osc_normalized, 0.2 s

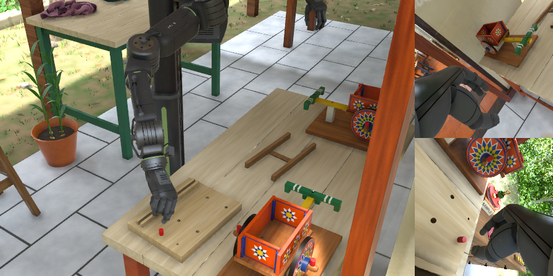R -26 -832 83, -25 -25 -93, 69 -72 0, 12, tips 13 22 105, 13 57 106, 5 37 62, -8 34 55, -18 33 50. L 461 100 253, 0 0 -100, -64 77 0, 42, tips 13 -12 104, 20 -66 105, 5 -66 105, -9 -34 55, -18 -33 50. Base. Camera 136 -1704 872, -4 84 -54, 100 5 0

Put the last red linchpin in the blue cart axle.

[0.004, -0.012, -0.105, 0.000, 0.000, 0.000, 0.70, 0.000, 0.000, 0.000, 0.000, 0.000, 0.000, 0.000, 0.000, 0.000, 0.000, 0.000, 0.000, 0.000, 0.000, 0.000, 0.000, 0.000, 0.000, 0.000, 0.000, 0.000, -0.04, 0.000, 0.000, 0.000, 0.000, 0.000, 0.000, 0.000, 0.000, 0.000, 0.000, 0.000, 0.000, 0.000, 0.000, 0.000, 0.000, 0.000, 0.000]
